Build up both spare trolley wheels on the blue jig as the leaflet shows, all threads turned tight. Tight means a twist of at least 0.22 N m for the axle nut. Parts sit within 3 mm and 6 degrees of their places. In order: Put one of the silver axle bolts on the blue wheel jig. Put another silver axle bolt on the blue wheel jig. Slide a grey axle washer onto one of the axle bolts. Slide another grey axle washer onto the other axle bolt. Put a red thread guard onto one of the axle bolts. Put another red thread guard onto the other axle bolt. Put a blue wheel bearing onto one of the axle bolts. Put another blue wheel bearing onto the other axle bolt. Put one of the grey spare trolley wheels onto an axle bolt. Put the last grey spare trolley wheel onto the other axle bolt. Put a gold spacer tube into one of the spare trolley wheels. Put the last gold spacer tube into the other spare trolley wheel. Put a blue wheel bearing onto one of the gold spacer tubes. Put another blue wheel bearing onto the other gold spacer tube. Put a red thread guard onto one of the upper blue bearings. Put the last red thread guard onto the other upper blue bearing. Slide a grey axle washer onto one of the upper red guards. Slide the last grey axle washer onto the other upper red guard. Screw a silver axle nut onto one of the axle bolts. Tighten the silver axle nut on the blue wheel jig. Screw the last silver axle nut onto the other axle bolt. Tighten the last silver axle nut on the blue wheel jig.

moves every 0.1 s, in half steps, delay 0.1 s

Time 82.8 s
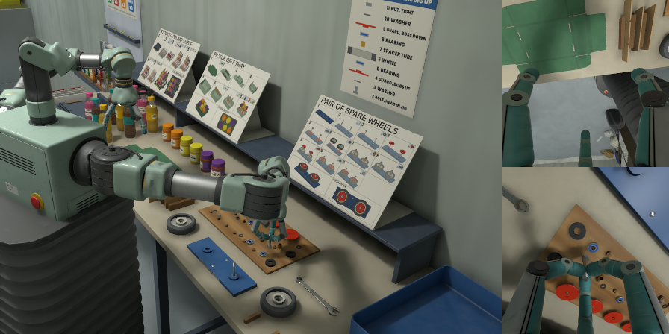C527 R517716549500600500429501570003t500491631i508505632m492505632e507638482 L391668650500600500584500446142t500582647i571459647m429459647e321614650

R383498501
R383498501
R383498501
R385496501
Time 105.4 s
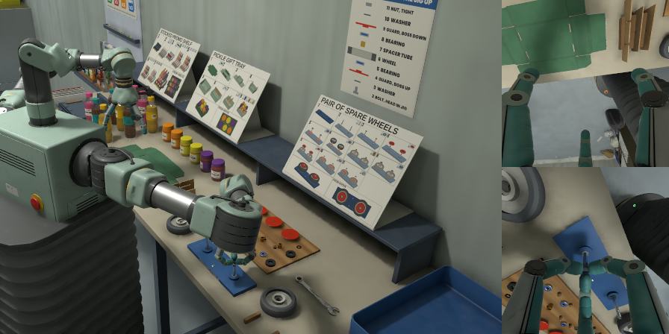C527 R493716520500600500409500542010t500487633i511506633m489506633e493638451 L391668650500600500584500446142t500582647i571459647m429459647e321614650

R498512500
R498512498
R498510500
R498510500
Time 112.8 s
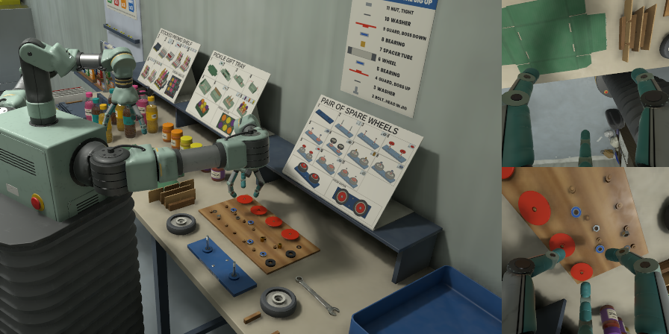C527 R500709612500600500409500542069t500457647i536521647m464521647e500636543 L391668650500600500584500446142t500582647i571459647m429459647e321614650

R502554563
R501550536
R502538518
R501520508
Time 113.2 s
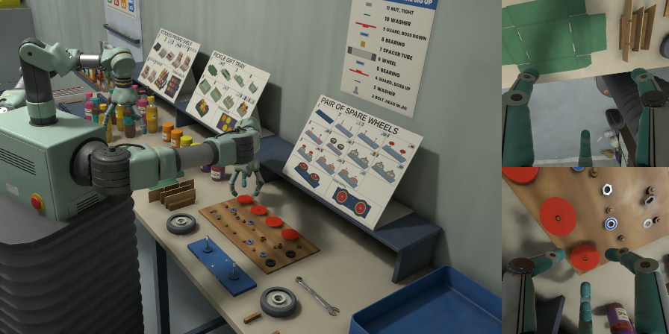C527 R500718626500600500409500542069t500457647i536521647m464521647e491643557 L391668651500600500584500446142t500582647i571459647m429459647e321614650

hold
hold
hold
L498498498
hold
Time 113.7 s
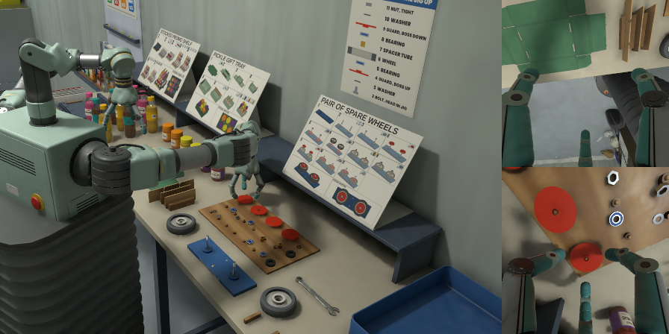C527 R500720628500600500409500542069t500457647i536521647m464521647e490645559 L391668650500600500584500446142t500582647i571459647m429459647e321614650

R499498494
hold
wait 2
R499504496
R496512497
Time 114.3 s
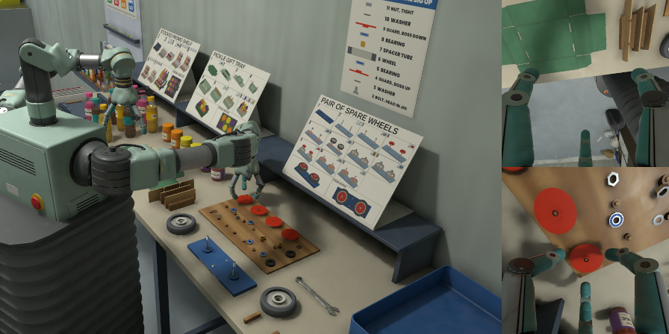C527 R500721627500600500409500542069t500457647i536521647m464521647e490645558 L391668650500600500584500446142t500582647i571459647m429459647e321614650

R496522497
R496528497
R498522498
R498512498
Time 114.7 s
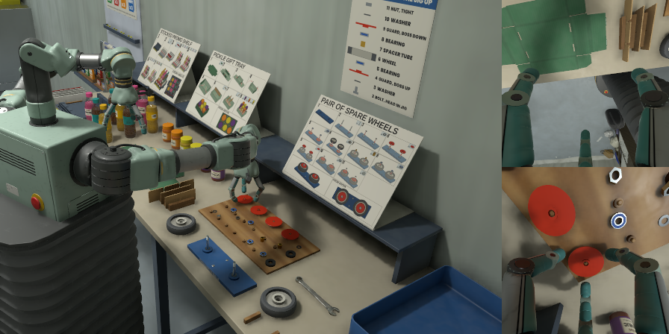C527 R500724627500600500409500542069t500457647i536521647m464521647e489648559 L391668650500600500584500446142t500582647i571459647m429459647e321614650

R498502498
hold
hold
Rt500505500i496497500m505497500
hold
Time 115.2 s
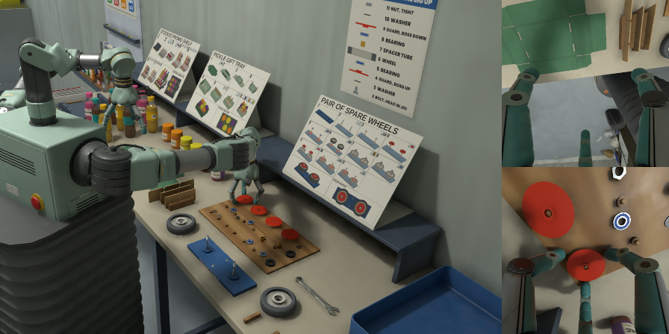C527 R500726627500600500409500542069t500457647i536521647m464521647e489649559 L391668650500600500584500446142t500582647i571459647m429459647e321614650

Rt500505500i496497500
Rt500502500i499500500m501499500
Rt500505499i495497499m505497499
Rt500507498i492496498m508495498
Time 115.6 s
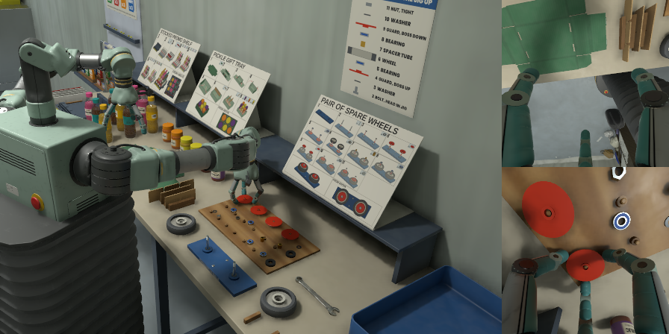C527 R500726627500600500409500542059t500463647i533519647m467519647e489649559 L391668650500600500584500446142t500582647i571459647m429459647e321614650

R499494496
R499488496i492496498m508495498
R499476496
R498466498
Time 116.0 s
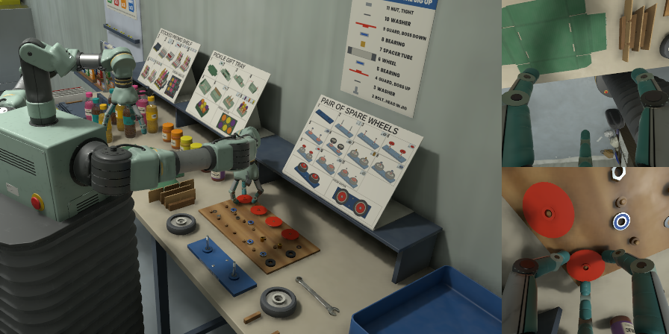C527 R500726627500600500409500542056t500465646i531518646m469518647e489648559 L391668651500600500584500446142t500582647i571459647m429459647e321614650

R497454496m508496498
R497442494
R491436477
R480436449
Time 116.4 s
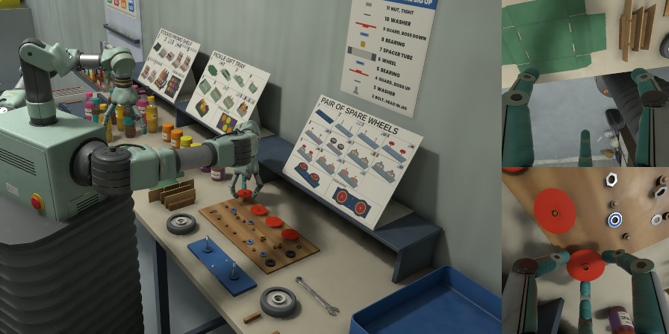C527 R500719627500600500409500542056t500465646i531518646m469518647e491644558 L391668650500600500584500446142t500582647i571459647m429459647e321614650

R470452419
R463472398
R458490388
R457498385498500502500
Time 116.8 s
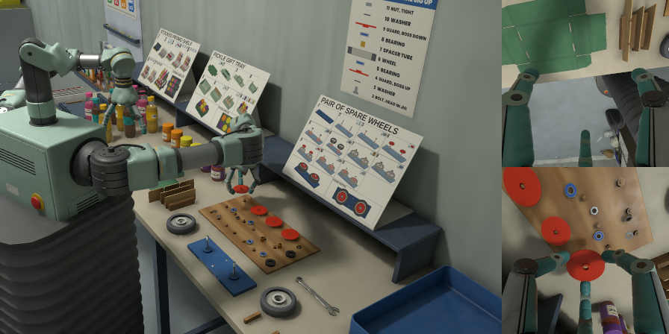C527 R496710615501600501409500542056t500465646i531518646m469518647e499637545 L391668650500600500584500446142t500582647i571459647m429459647e321614650

R456498387
R458498388
R458498388
R456500387
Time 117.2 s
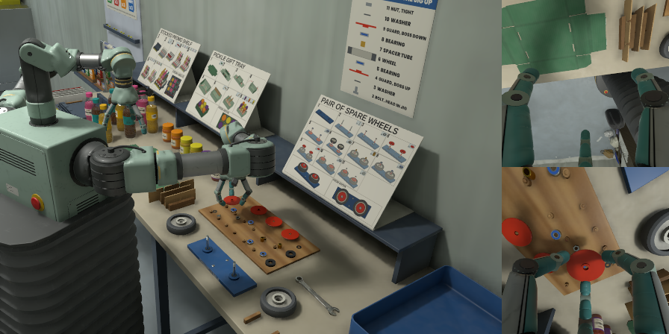C527 R488710595500600500409500542056t500465646i531518646m469518647e506637528 L391668650500600500584500446142t500582647i571459647m429459647e321614650

R456500387
R456498387
R458498388
R458498390
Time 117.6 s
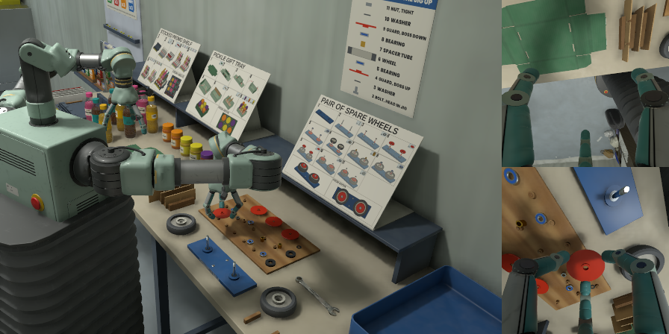C527 R481710575500600500409500542056t500465646i531518646m469518647e509638511 L391668650500600500584500446142t500582647i571459647m429459647e321614650

R461500400e502500426
R467498415e498496439
R474498436t500505499i493495498
R481496457
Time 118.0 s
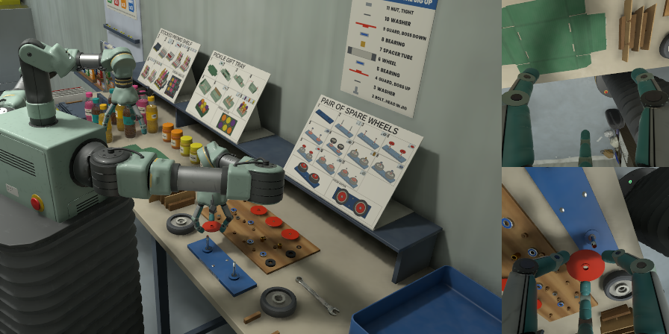C527 R474710556500600500409500542056t500465646i531518646m469518647e509638497 L391668650500600500584500446142t500582647i571459647m429459647e321614650

R487498474
hold
R497498496
hold
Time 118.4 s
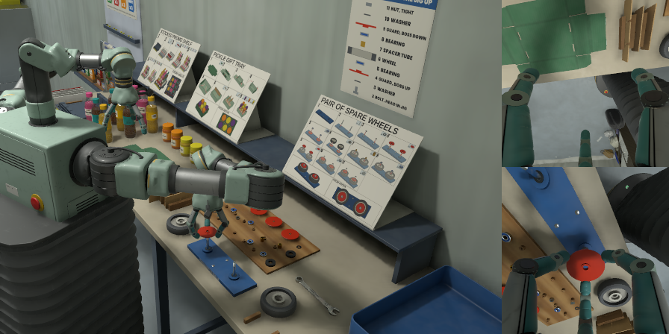C527 R472710550500600500409500542056t500465646i532518646m469518647e508638492 L391668650500600500584500446142t500582647i571459647m429459647e321614650

hold
hold
hold
R498498502
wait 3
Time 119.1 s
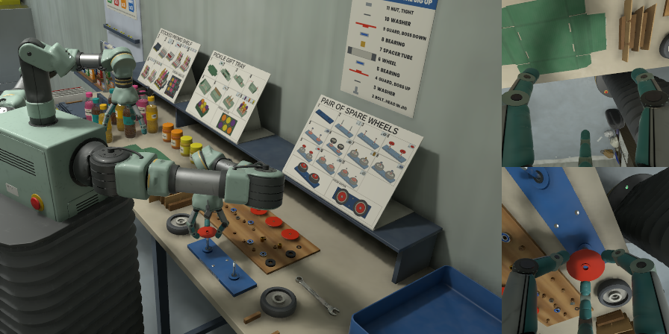C527 R472710550500600500409500542056t500465646i532518646m469518647e508638492 L391668650500600500584500446142t500582647i571459647m429459647e321614650

hold
R498502498
R498506498
R498508498
R498508498
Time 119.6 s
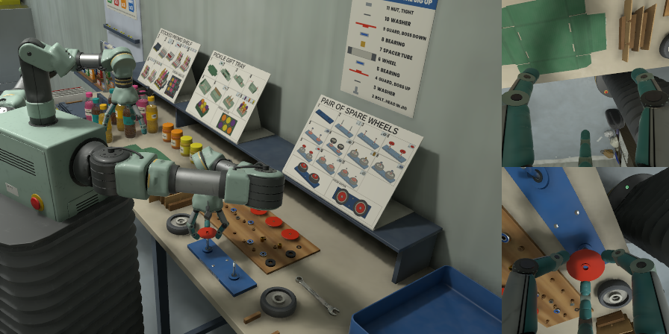C527 R472711550500600500409500542056t500465646i532518646m469518647e508638492 L391668650500600500584500446142t500582647i571459647m429459647e321614650

R498508498
R498506498
R498506500
R498504500
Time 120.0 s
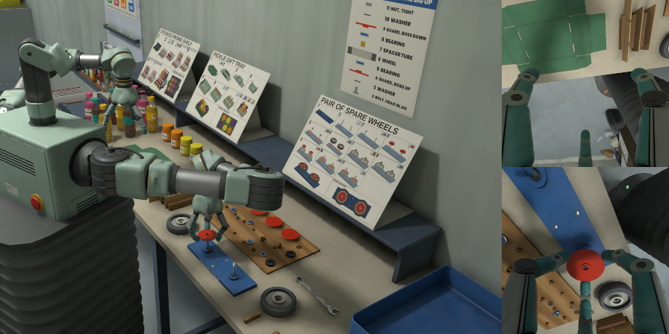C527 R472713550500600500409500542056t500465646i532518646m469518647e508639492 L391668650500600500584500446142t500582647i571459647m429459647e321614650

R498506500
R498508500
R498510500
R498512498
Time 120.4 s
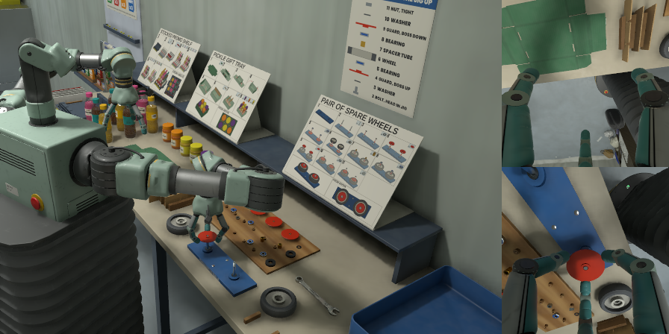C527 R472715550500600500409500542056t500465646i532518646m469518647e508640493 L391668650500600500584500446142t500582647i571459647m429459647e321614650

R498510498
R496512497
R498510500
R498510500
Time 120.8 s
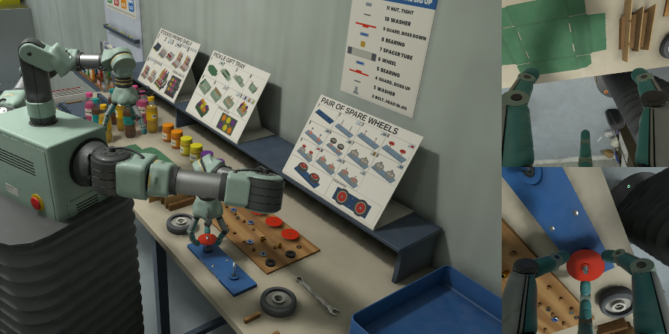C527 R472717550500600500409500542056t500465646i531517646m469518646e508641493 L391668650500600500584500446142t500582647i571459647m429459647e321614650

R498512498i493497498
R498512500t500505499i494498499
R498512500t500503500i496498500m501499500
R498510500t500500501i500500501m499500501
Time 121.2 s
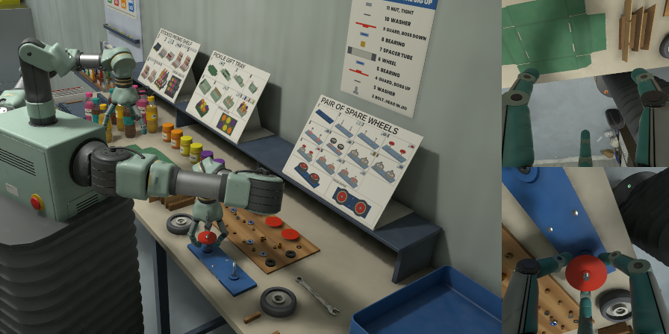C527 R472720550500600500409500542042t500470645i525514645m476514645e508642493 L391668650500600500584500446142t500582647i571459647m429459647e321614650

R498510498t500498501i502501501m498501501
R498510498t500495501i505503501m495503501
R496512497i505503501
R496508499
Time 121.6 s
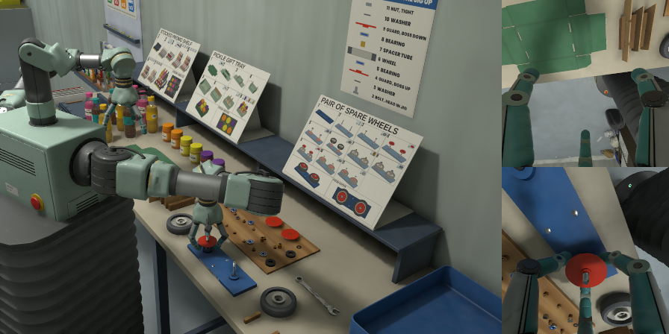C527 R472723550500600500409500542050t500466646i528516646m472516646e508644494 L391668650500600500584500446142t500582647i571459647m429459647e321614650

R498504500
hold
hold
hold
R498500500
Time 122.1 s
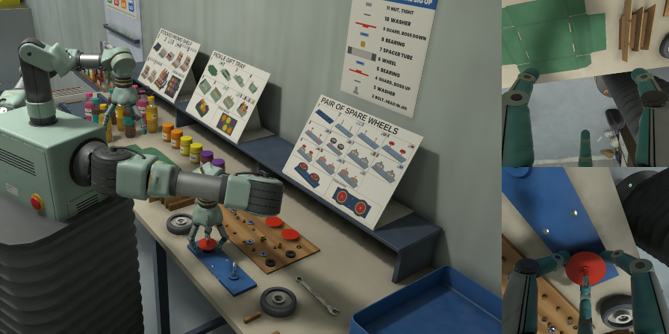C527 R472724550500600500409500542053t500465647i530517646m471517646e508644494 L391668650500600500584500446142t500582647i571459647m429459647e321614650

R498504500
R498506500
R498506498
R498504498
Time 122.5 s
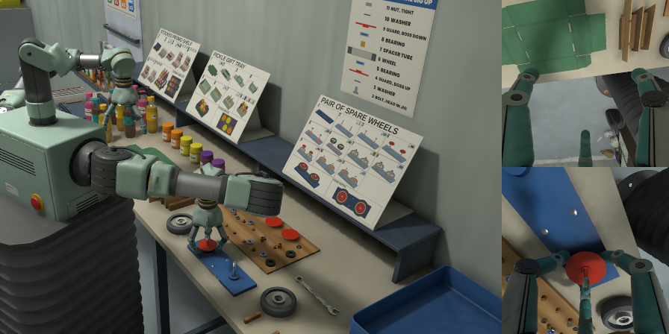C527 R472725550500600500409500542053t500465647i530517646m471517646e508645494 L391668650500600500584500446142t500582647i571459647m429459647e321614650

hold
hold
hold
Rt500494500i505503500m494503500
Rt500492500i507504500m493504500
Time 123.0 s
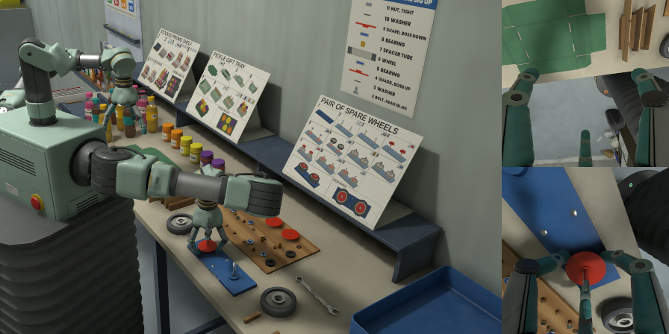C527 R472725550500600500409500542053t500465647i530517646m471517646e508645494 L391668650500600500584500446142t500582647i571459647m429459647e321614650

hold
hold
hold
hold
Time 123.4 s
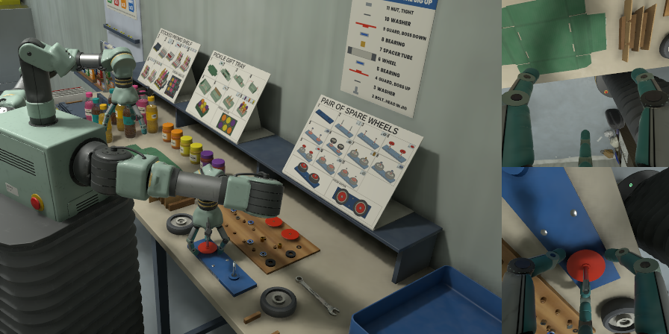C527 R472725550500600500409500542068t500458647i536521646m464521646e508645494 L391668650500600500584500446142t500582647i571459647m429459647e321614650

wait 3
R496496499
R496484499
R498470500
R498454498
R498444498
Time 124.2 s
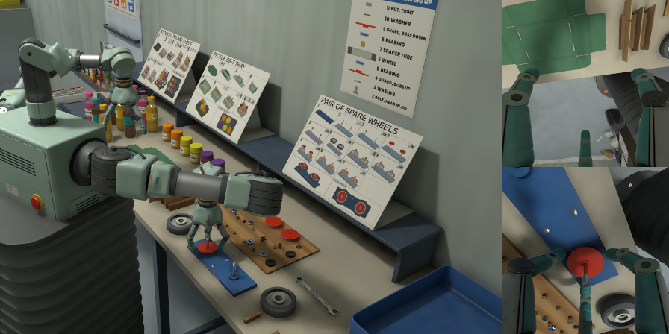C527 R472722550500600500409500542068t500458647i537521646m464521646e508644494 L391668650500600500584500446142t500582647i571459647m429459647e321614650

R496436497
R500438502
R510448517
R523462537
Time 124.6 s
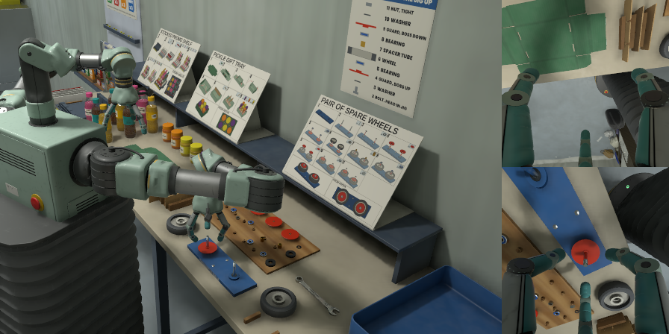C527 R472712550500600500409500542068t500458647i537521646m464521646e508640492 L391668650500600500584500446142t500582647i571459647m429459647e321614650

R542478562
R554488582e504488559
R563494591e503488569
R564496593e501490573
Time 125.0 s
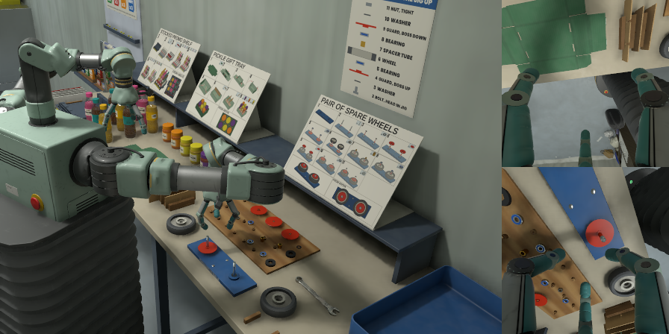C527 R480708562500600499409500542068t500458647i537521646m464521646e509637498 L391668650500600500584500446142t500582647i571459647m429459647e321614650

R564498593e499494572
R562496593
R562496593
R562498593
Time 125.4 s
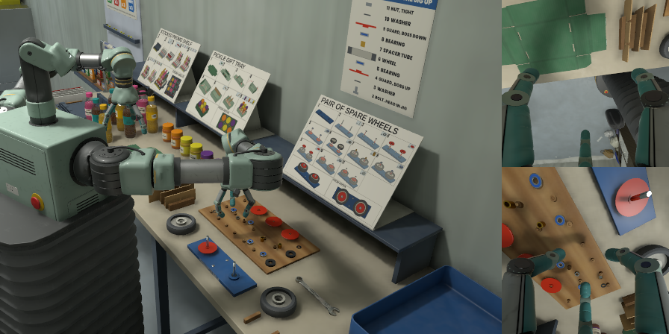C527 R492708579499600499409500542068t500458647i537521646m464521646e509636511 L391667650500600500584500446142t500582647i571459647m429459647e321614650

R562498593
R563500591502500498500
R561514587
R556532580
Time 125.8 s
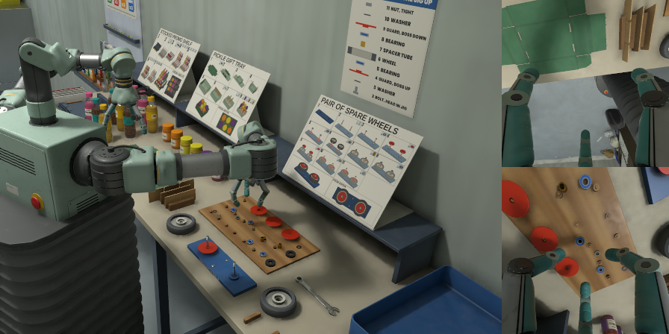C527 R504708597499600499409499542068t500458647i537521646m464521646e506636525 L391668650500600500584500446142t500582647i571459647m429459647e321614650

R542548562
R529554542
R517546524
R508532513
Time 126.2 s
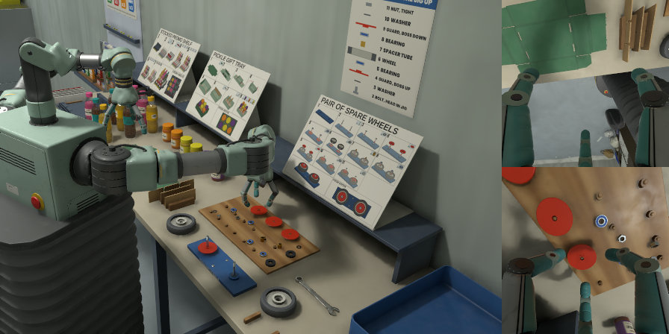C527 R512717608499600499409500542068t500458647i537521646m464521646e502641538 L391668651500600500584500446142t500582647i571459647m429459647e321614650

R503516504
hold
hold
hold
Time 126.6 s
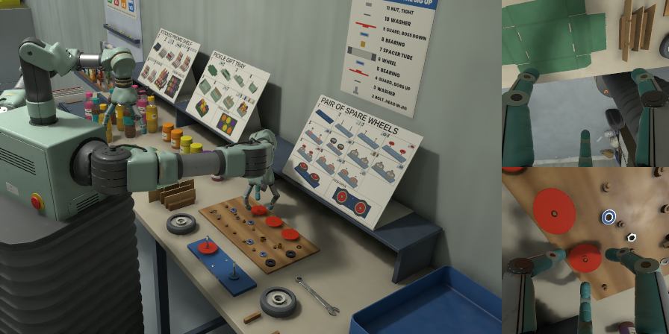C527 R513720609500600500409500542068t500458647i537521646m464521646e500644541 L391668650500600500584500446142t500582647i571459647m429459647e321614650

R498504500
R498512500
R498516500
R498516498
R496516497
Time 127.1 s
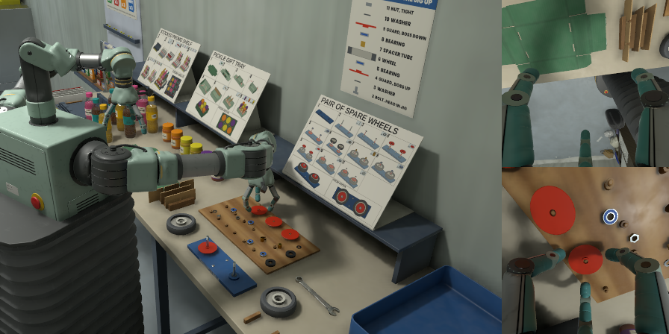C527 R513723609500600500409500542068t500458647i537521646m464521646e500645542 L391668650500600500584500446142t500582647i571459647m429459647e321614650

R496516497
R496512497
R498506500
hold
